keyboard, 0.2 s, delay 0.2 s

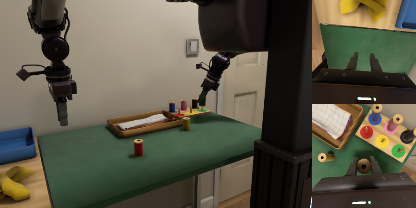R 216 276 1178, -40 90 17, 42 1 91, 32. L -282 211 691, -5 100 9, -49 -10 87, 32. Base. Camera 1164, -1 24 97, 100 2 0

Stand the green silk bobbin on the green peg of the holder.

R> d8 f1 w29 e7 x4
